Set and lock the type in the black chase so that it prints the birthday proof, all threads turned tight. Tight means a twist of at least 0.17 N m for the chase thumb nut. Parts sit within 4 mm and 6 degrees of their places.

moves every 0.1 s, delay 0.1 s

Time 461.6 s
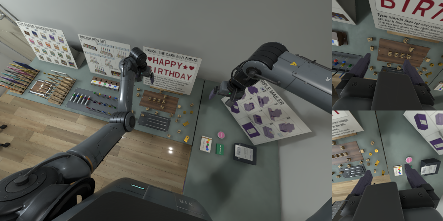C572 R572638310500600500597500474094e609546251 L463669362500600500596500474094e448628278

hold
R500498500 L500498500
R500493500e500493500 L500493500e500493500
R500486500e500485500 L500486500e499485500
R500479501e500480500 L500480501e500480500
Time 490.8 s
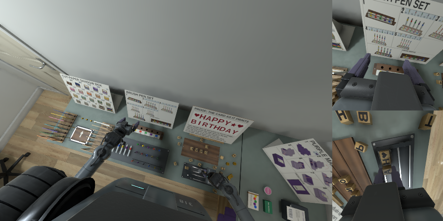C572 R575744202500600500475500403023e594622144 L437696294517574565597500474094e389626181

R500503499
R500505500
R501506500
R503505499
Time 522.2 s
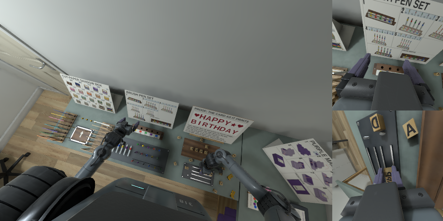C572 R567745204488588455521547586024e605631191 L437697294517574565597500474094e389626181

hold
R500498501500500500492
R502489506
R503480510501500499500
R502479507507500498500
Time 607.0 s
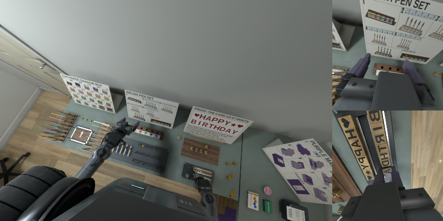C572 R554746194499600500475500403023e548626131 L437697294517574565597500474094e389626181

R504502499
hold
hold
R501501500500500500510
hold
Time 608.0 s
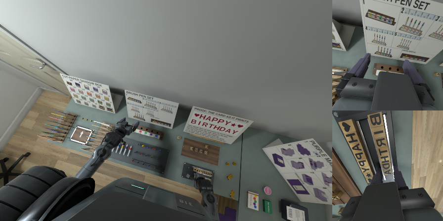C572 R556747194499600500475500403033e548627132 L437697294517574565597500474094e389626181

R500483500
R497481507500495500500
R492487520500485500500e517504503
R486493539500474500500e530516515
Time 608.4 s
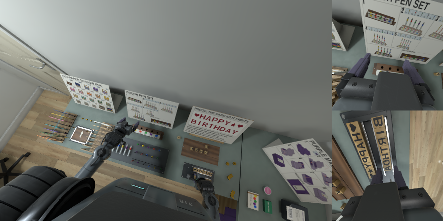C572 R556743194499600500475500403033e548624129 L437697294517574565597500474094e389626181

R481494552500465500500e535525529
R478494559500460500500
R478496561500458500500
R478498561500458500500
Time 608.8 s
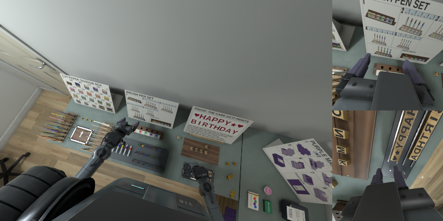C572 R549739216499600500527500404033e564634141 L439697295517574565597500474094e390627182

R477499560500458500500
R476501561500458501500
R476503561500458501500
R478504558500459500500
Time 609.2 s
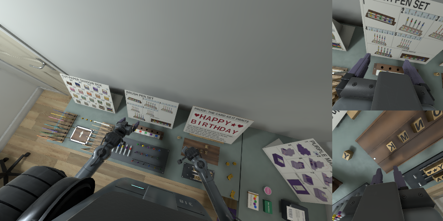C572 R537738242500600500580500440033e567645166 L437696294517574565597500474094e389626181

R480505555500462500500
R482504546500469501500
R486502534500477501500
R492504519500486500500
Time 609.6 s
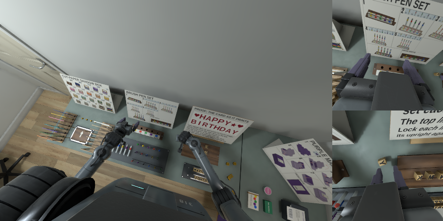C572 R529740264501600500599499488033e565650193 L437696294517574565597500474094e389626181

R498506508500494500500e502498515
R500507501
R501506499
R499504499
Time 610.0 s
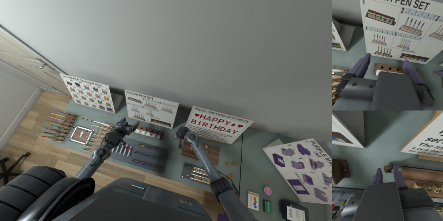C572 R526742271500600500600500507033e564649201 L437697294517574565597500474094e389626181

R499502500
hold
hold
hold
R500506500
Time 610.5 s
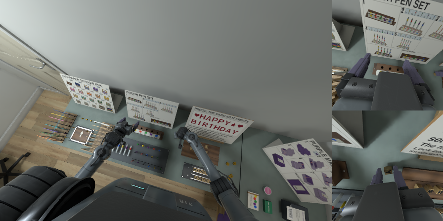C572 R526744271500600500600500506033e564649202 L437697294517574565597500474094e389626181

R500512500
R500512500
R500509500500499500484
hold
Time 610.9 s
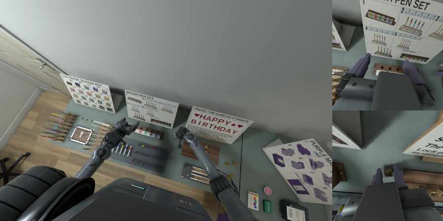C572 R526748271500600500600500506033e564649203 L437697294517574565597500474094e389626181

hold
hold
hold
hold
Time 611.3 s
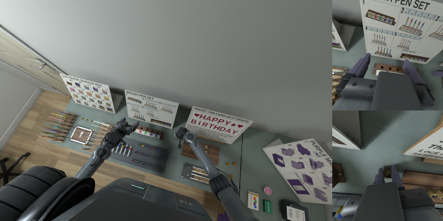C572 R526749271500600500600500507023e563649204 L437697294517574565597500474094e389626181

R500498500500500500491
R500488500
R501477497500499500500
R505475486500494500500
R508478471500487500500
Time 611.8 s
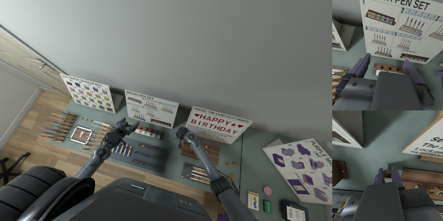C572 R526743271500600500600500508023e564649201 L437696294517574565597500474094e389626181

R513485455500479500500
R517491445499474500500
R519495441499472500500
R518497440500472500500
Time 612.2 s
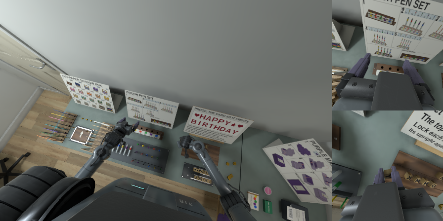C572 R531736256500600501595500531023e576647186 L437697294517574565597500474094e389626181

R518499440500472500500
R518501440499472500500
R518503441499473500500
R518504442500473500500
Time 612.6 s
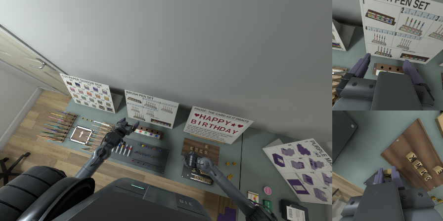C572 R540735227501600500570499572023e597636176 L437697294517574565597500474094e389626181

R517505444500474501500
R516506450500476501500
R512504462500482500500
R508503473500488500500
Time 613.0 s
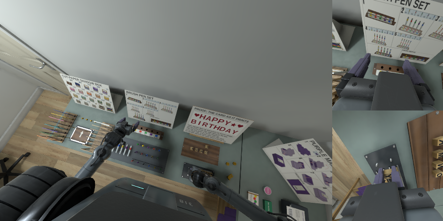C572 R547737205500600500541500591023e610624173 L437697294517574565597500474094e389626181

R504508486500493500500
R501514496
R499514501
R500510501
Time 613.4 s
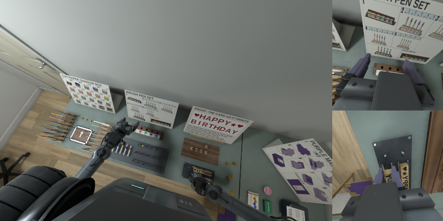C572 R550741195500600500525500597023e611623173 L437697294517574565597500474094e389626181

hold
R500501500
hold
hold
R499501499
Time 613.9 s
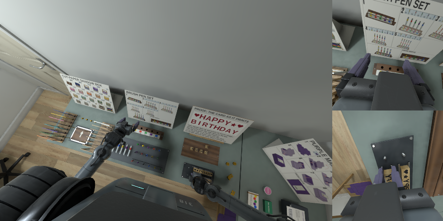C572 R550744195500600500526500597023e610624173 L437697294517574565597500474094e389626181

R499502499500500501500
R499505500
R501506500
R503505499
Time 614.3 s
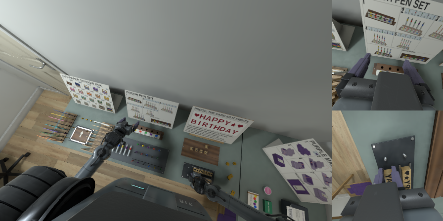C572 R549745195499600500526500597023e609625173 L437697294517574565597500474094e389626181

R506503498
R505502499
hold
hold
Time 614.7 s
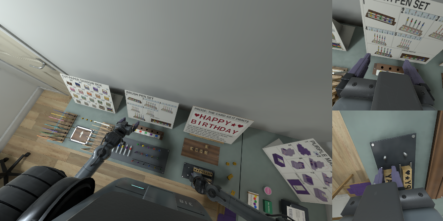C572 R551746195499600500526500597023e609625173 L437696294517574565597500474094e389626181

hold
R502500500500500500510
hold
hold
hold
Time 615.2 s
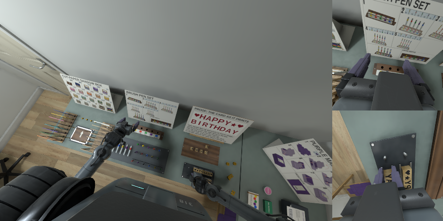C572 R551746195498600500526500597023e609625173 L437697294517574565597500474094e389626181

hold
hold
R499494500
R499484500
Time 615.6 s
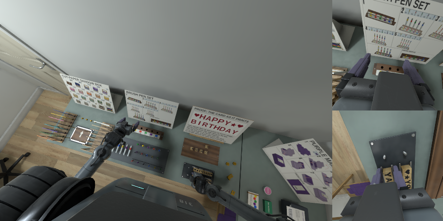C572 R551746195499600500526500597033e609625173 L437697294517574565597500474094e389626181

R507482496500505500500
R520488491500515500500e514482494
R535493484500526500500
R548494480500536500500
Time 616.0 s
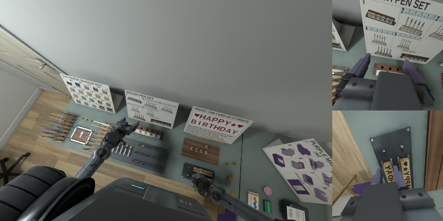C572 R555740193499600500536500593033e614619171 L437697294517574565597500474094e389626181

R555494476499541500500
R557495475500542500500
R557498475500543500500
R557500475500543500500
